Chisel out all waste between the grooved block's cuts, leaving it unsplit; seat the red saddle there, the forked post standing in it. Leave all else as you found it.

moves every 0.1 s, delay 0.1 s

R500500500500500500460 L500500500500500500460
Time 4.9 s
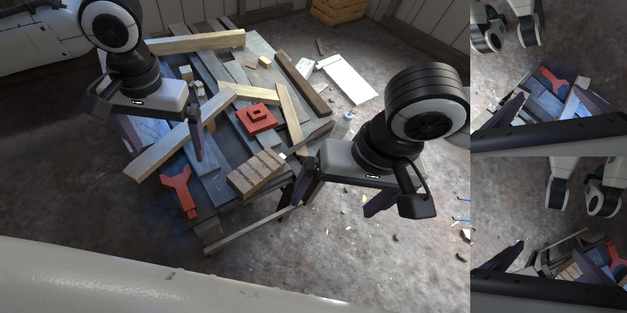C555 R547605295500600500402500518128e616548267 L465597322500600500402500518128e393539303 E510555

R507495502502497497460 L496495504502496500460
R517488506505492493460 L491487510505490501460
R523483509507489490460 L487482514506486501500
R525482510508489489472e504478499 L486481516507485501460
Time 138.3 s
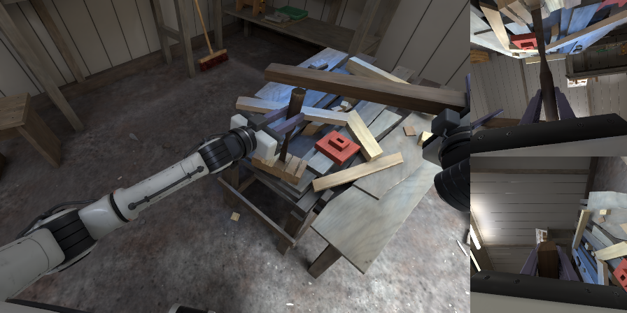C549 R615561350553500585488599507035e621574234 L542593372576509564436500577032e427592288 E510549

R498425498513500524500
R499482499504499507500
R502550501493500487500
R502601501485500471500
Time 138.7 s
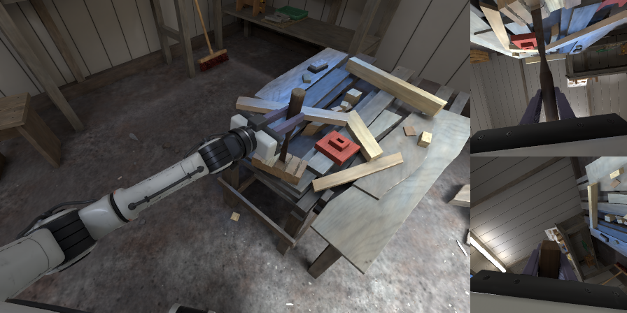C549 R614521350552503586451583527030e619568250 L542593372576509564436500577032e427593288 E510549

R500632502479500462500e507522446
R500643500477501458500e496523464
R499622499480501465500e488523483
R498511499498500500500e500502497
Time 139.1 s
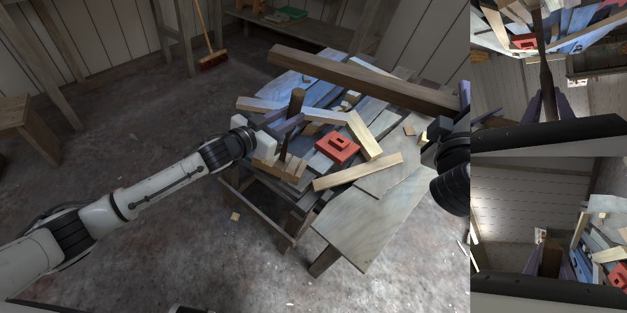C548 R615572350553499585502600499030e620577230 L542593372576509564436500577032e427592288 E510549

R500402500513500527500e512479514
R500357500521500538500e509474533
R499362500522500539500
R498384499519499535500
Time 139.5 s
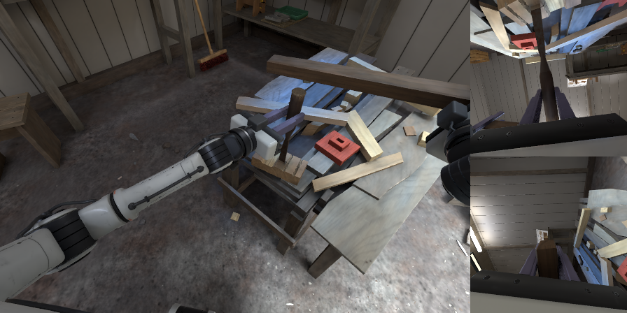C549 R615550350553501585477597513037e621574236 L542593372576509564436500577032e427592288 E510549

R498435499511499520500
R500496500502500502500
R502563501491500483500
R501610501483500469500e514520442
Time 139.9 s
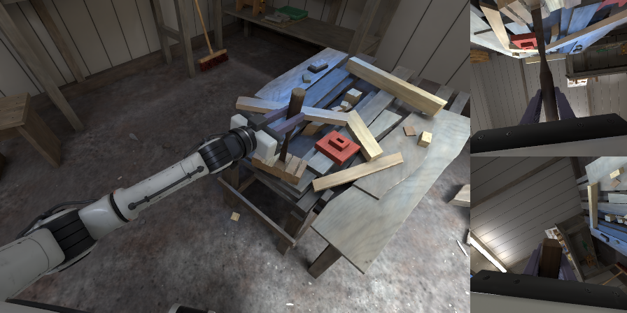C549 R614521350552502585451583528030e618569251 L542593372576509564436500577032e427592288 E510549

R501633501479500461500e507519448
R500643500476500458500e493524467
R498604499483500471500e489521485
R499485499502500506500e502497501
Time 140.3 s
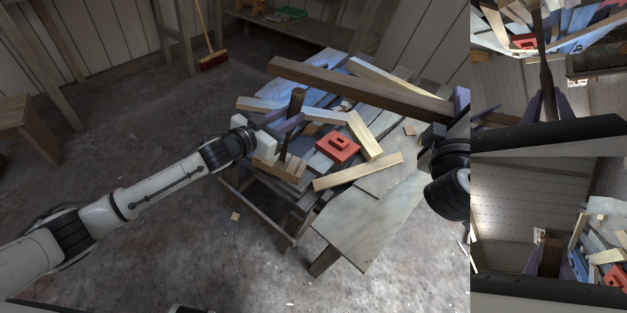C549 R615576350553500585504600498032e620578230 L542593372576509564436500577032e427592288 E510549

R501389500516501533500e511478519
R499357500521500540500e506475537
R498364500523500540500e494478555
R499393499519499533500e488480554
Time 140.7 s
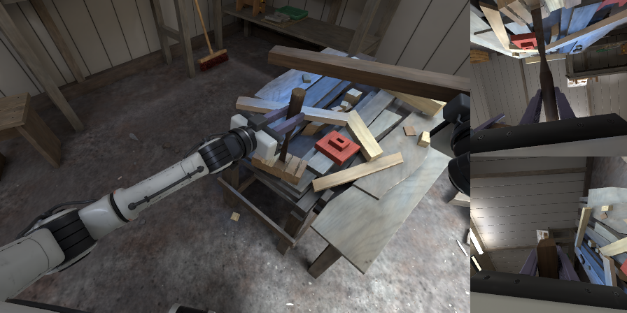C549 R615548350553502585475596514036e621574237 L542593372576509564436500577032e427593288 E510549

R498446499510499518500
R501510500499500499500
R502574501489500479500
R500616502481500466500
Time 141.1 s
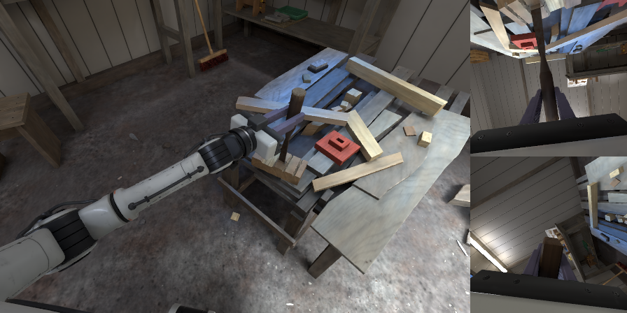C549 R614522350552503585451583527030e619569250 L542593372576509564436500577032e428593288 E510549

R500636501478500460500e503521451
R500645500476500458500e492524470
R499583499486500477500e493515487
R499462499505500512500e505492504
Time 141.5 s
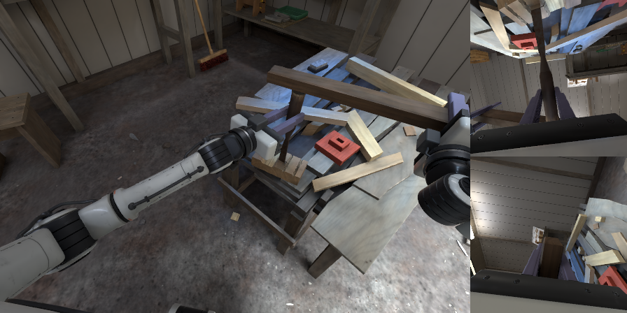C548 R615578350553499585506600497034e619579230 L542593372576509564436500577032e427593288 E510549

R500406500513500525500e511480513
R498470499502499507500e505492504
R500531500495500491500e499505494
R501533500495500492500
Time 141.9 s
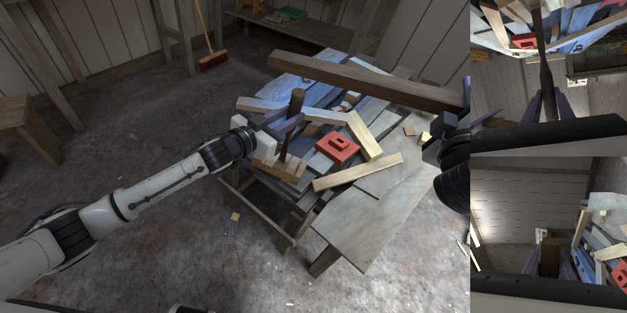C548 R614562350552500585490599506032e621576231 L542593372576509564436500577032e428593288 E510549

R499507500499500498500
hold
hold
R500485500502500504500 L496497494
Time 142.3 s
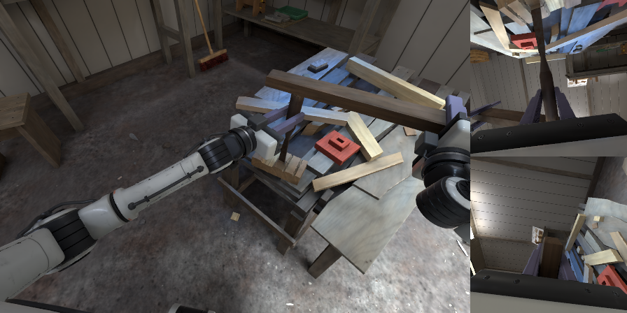C549 R614572350552501585499600500030e620578230 L542593372576509564436501577032e427592288 E510549

R500469500505500508500 L492490488
R500459500507501513500 L488488480500500500500
R500463500507501514500 L487492477501500498500
R499477500505500509500 L491505485
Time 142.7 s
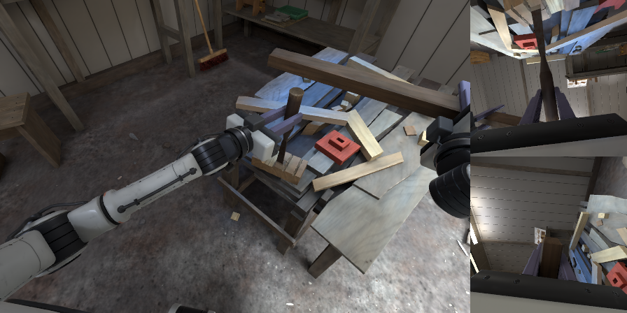C549 R614562350553501585491600505030e621576232 L538590367576511564436501576032e423593286 E510549

L498511497
R500499500501500502500 L503509504
L504504506
R500499499501500503500 L504500506
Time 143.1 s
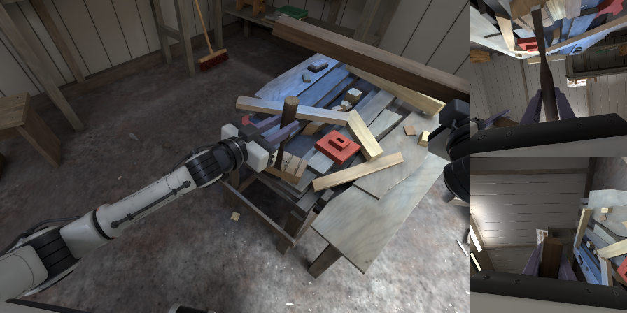C549 R614557350553501585485599508030e621576233 L536594364576509564435501576032e421596282 E510549

L504499506
R500499500501500503500 L504499506
L503500505
L502499503
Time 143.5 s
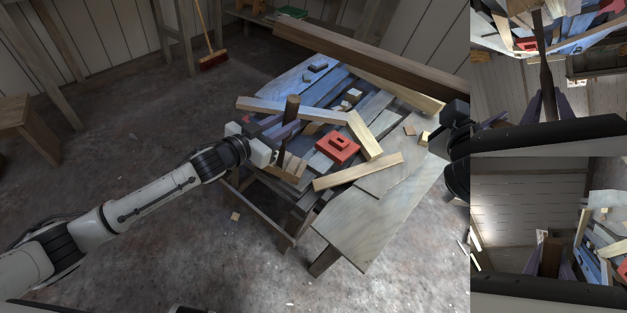C549 R614557350553501585485599508030e621576233 L538594367576509564436501576032e424595284 E510549

hold
hold
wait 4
L500500499
hold
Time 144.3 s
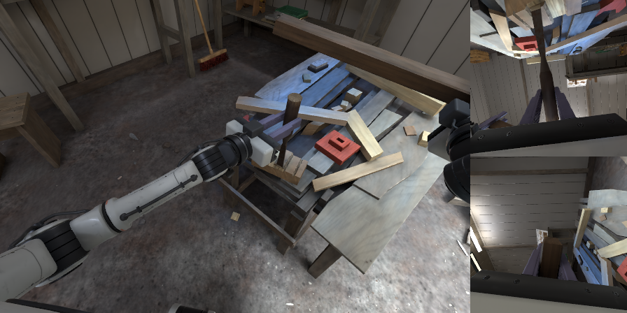C549 R614557350553501585485598508030e621576233 L539594368576509564435501576032e424595284 E510549

hold
hold
L506499511500501500500
L513499523500501501500
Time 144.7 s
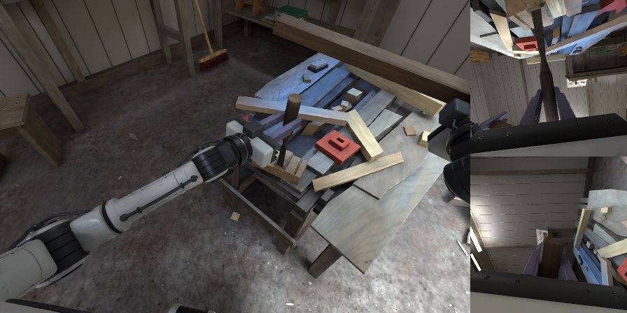C549 R614557350553501585485598508030e621576233 L539594368576509564435501576032e424595284 E510549

L516499528500501501500
L516500529
L517500530
R503499500 L518499529
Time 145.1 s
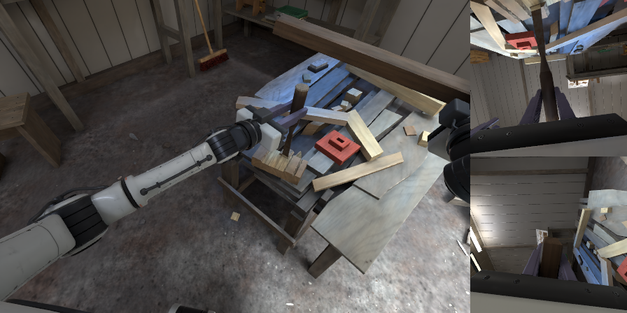C549 R614557350553501585485598508030e621576233 L546594381577509563437501577032e432589293 E510549

R521499501 L515491524
R537499501 L511484513499500500500
R529498500 L506487487
L502496464
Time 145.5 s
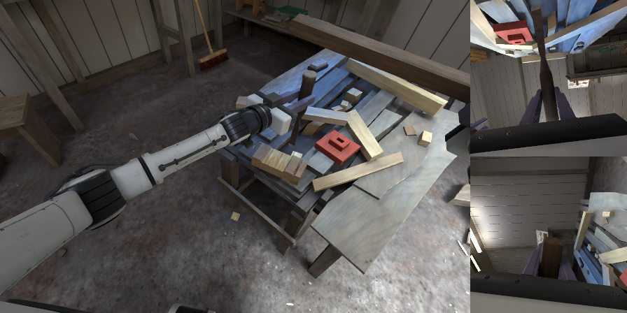C549 R624556350552501585485598509030e624572229 L552590388577510563437501577032e440581300 E510549

R500499500 L498502460
L499505468
L500509482
L500510493
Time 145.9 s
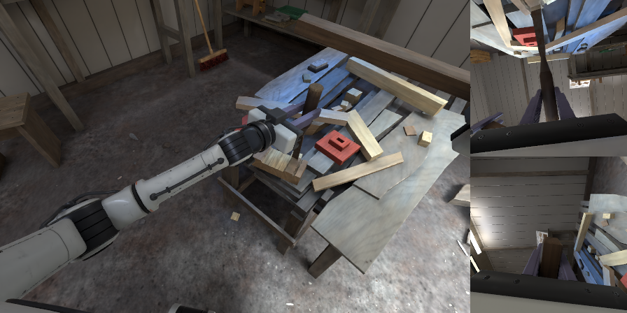C549 R625556350553501585485598508030e625571228 L552592373577510563437501577032e437590292 E510549

L500507499
hold
hold
hold
R503494498502500505500
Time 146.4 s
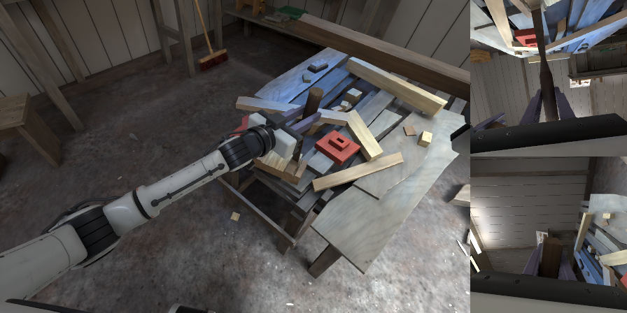C549 R625556350553501585485598509030e625571228 L552593372577509563437501578032e437592290 E510549

R508480495504500509500 L499504500
R524433488512501524500e515472496
R537389481520501538500e517460503
R515444489510500520500e508479502
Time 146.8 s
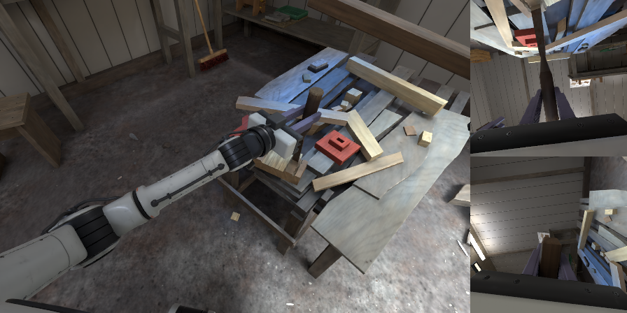C549 R630544348553501585471594517033e628566227 L552593372577509563437501578032e437592289 E510549

R481555509491499485500
R470634520477500462500
R481659512473500452500e478546490
R493610501482500466500e485529491
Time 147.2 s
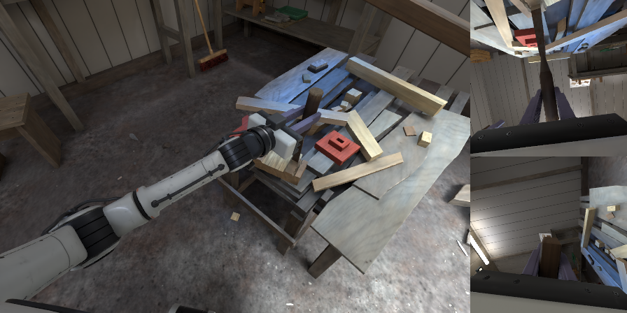C549 R629554349553502585479597510033e627568226 L552593372577509563437501578032e437592289 E510549

R497488498502499505500e502496500
R504388497516500534500e516470510
R520353488523500543500e522455509
R530368481523499542500e518457506
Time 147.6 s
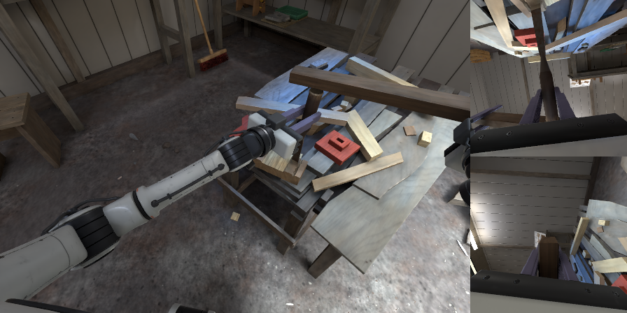C549 R628566349554500584492600505033e626570226 L552593372577509563437501578032e437593289 E510549

R509464493506499513500
R476575513487500479500
R471643519476501457500 L500505501499500501500
R483660509473500449500e478546488
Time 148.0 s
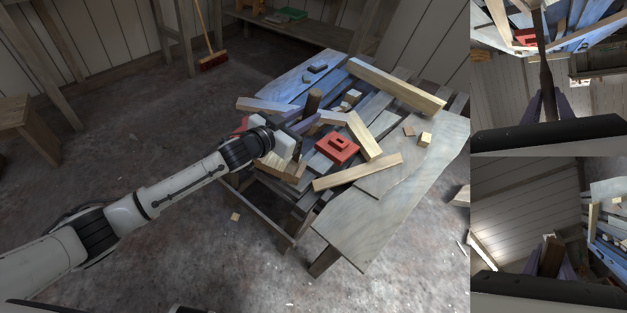C548 R631541347553503585466592518032e628564228 L552593372577509563437501578032e437593289 E510549

R494590500485499472500
R496464499506498512500
R495418501512499524500
R493488501500499504500
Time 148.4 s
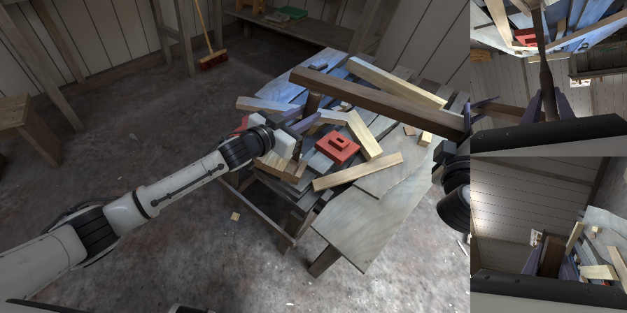C549 R627570349554499584498600503031e624573225 L552593372577509563437501578032e437592290 E510549

R495547503492500488500e494511498 L500505500
R497539501494500490500
R498509500
hold
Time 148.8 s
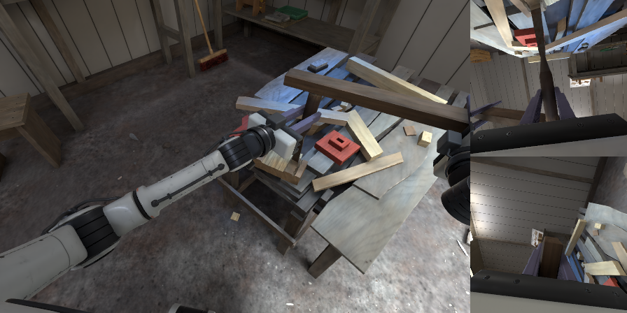C549 R625572350553499585501600500030e623574226 L552593372577509563437501578032e437593289 E510549

hold
R499451498508501514500
R498402496516502529500
R497379494519502537500e502480539
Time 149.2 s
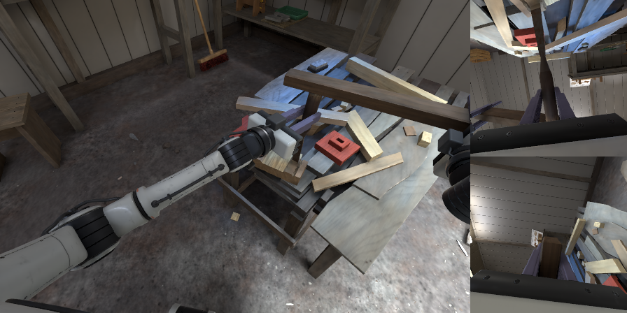C549 R625566349554500584494600504033e623573227 L552593372577509563437501578032e437592289 E510549

R496392494518501536500e495481550
R497428496513501525500
R499475499505500511500
R501539501495500491500
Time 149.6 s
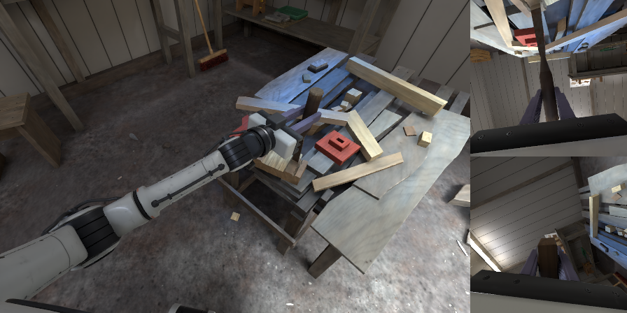C549 R624522347555504583453584527034e623566244 L553593372577509563437501578032e437593289 E510549

R501591501486500474500
R500621501480500465500e504520451
R501631500479501461500e495522466
R500634500478501462500e485529483
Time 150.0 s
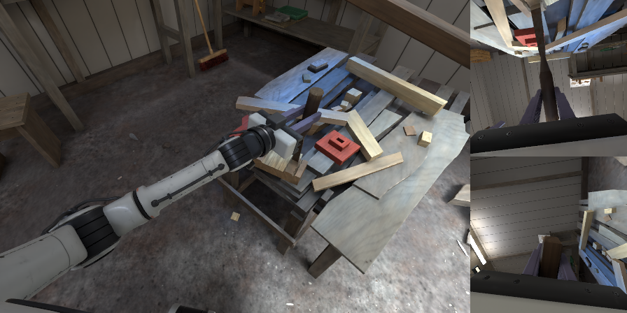C549 R624553347556502583482598510030e624571230 L553593372577509563437501578032e437592290 E510549

R498547499493500488500
R499433499508500518500
R500368500518500534500e516469520
R498369500520499536500e507473536
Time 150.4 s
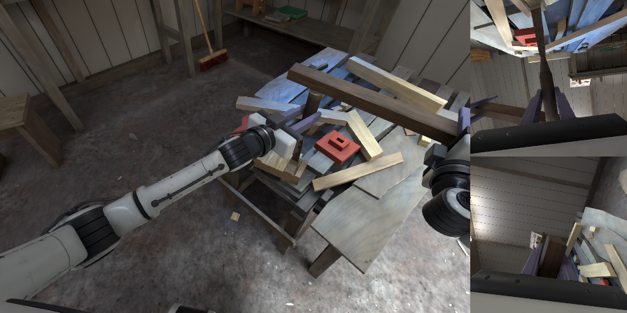C549 R625571347558500582497600503031e622576227 L553593372577509563437501578032e437593289 E510549

R499376500521499537500e496478552
R498412500516499528500
R498460500508499513500
R501522501497500495500
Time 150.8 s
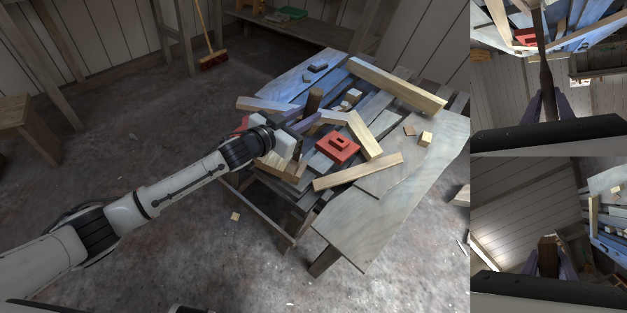C549 R624521347555505583452583527033e623565245 L553593372577509563437501578032e437593289 E510549

R502578500488500478500
R501612501482500467500e507519447
R500627500479500462500e498521460
R500637500478501460500e486529478
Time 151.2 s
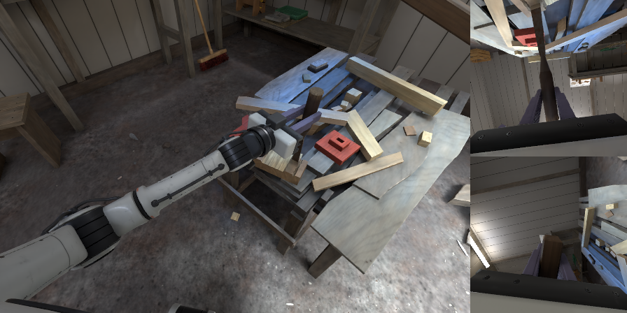C549 R624548347556502583477596513030e625570231 L552593372577509563437501578032e437592290 E510549

R499590499486500476500
R499475499504500509500
R501387501516501531500e514475516
R499365500519500537500e511472531
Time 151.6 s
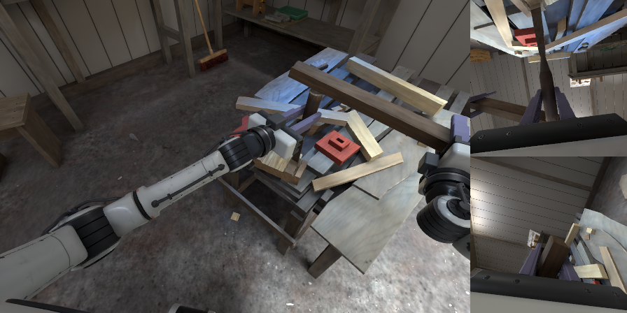C549 R624577347557499582503600499032e621577226 L552593372577509563437501578032e437593289 E510549

R498372500520499537500e500478546
R498393500519499533500e492481552
R498440500512500520500
R500497500502500503500
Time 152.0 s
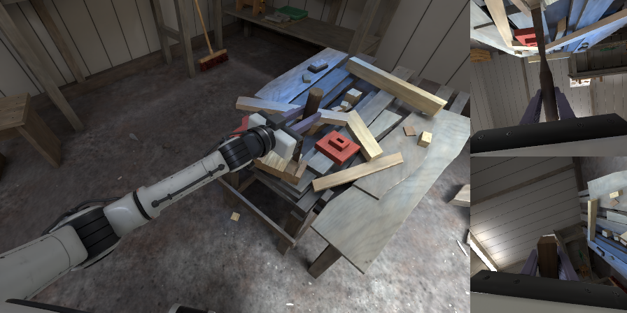C549 R624529347556504583458588523036e623566243 L553593372577509563437501578032e437593289 E510549

R502558501492500484500
R501600501484500470500 L499505500
R501622500480500464500e502520453
R501633500479501461500e492524469
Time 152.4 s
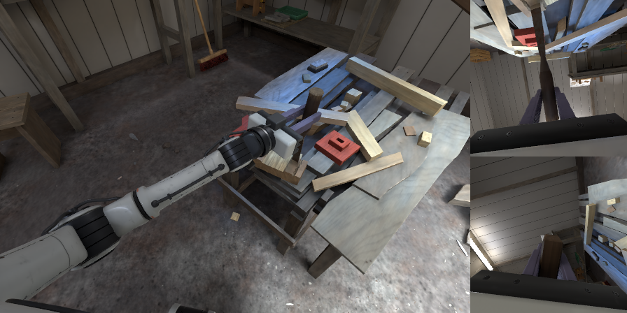C549 R624543347556503583471594516030e624570234 L552593372577509563437501578032e437593289 E510549

R499623500481501466500e484528486
R497522499497500496500
R500414499511500524500
R500364501519500536500e515470525
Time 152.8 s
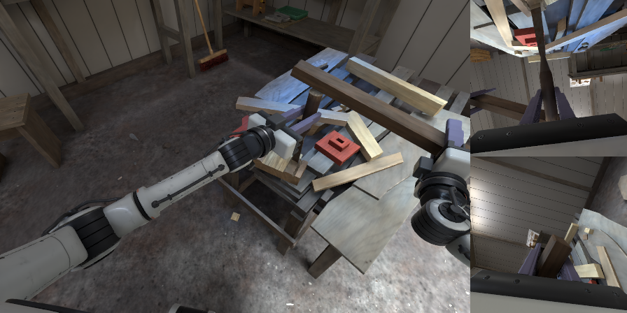C549 R624583347557499582506600497036e620579225 L552593372577509563437501578032e437593289 E510549

R498371500520500537500
R499379500520500536500
R498421500514499525500
R499471499506499509500
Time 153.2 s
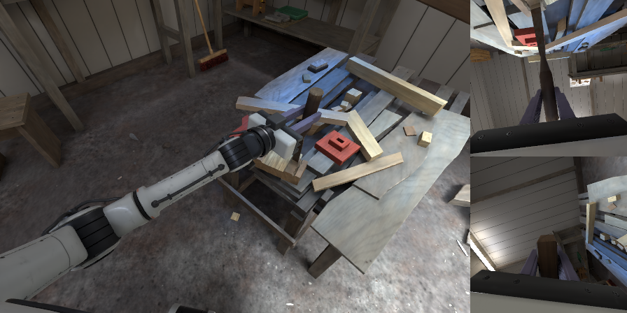C549 R624528347556505583456586525036e623568242 L553593372577508563437501578032e437593289 E510549

R502535500496500490500
R501586501487500474500e511517449
R501617501481500466500e507518447
R501629500479501462500e496522463
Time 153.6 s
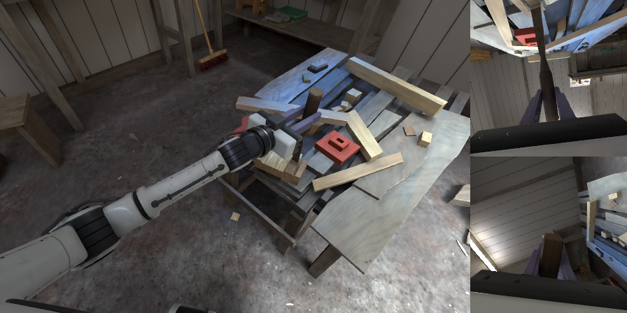C549 R624538347556504583465592519030e624569236 L552593372577508563437501578032e437593289 E510549

R500639500477501460500e484531480
R498569500489500482500
R499453499507500515500
R499405500514500526500
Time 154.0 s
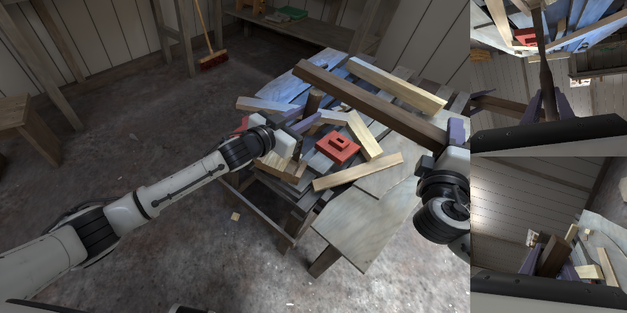C549 R624585347557499582510599494039e620579225 L552593372577509563437501578032e437592289 E510549

R498472499502499506500e507489502
R500531500495499490500
R501533500495500491500
hold
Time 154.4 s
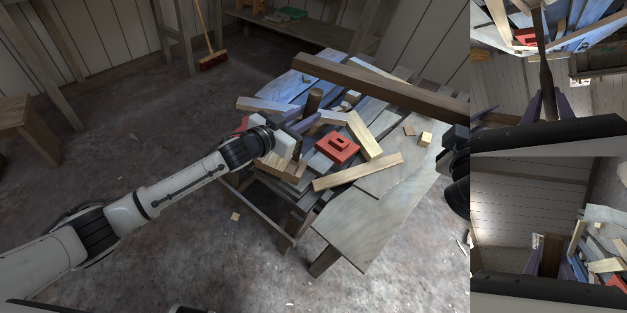C549 R624571347556501583498600500030e623575226 L552593372577509563437501578032e437593289 E510549

hold
hold
R502464499507496510500
R506424497514493522500 L499505500
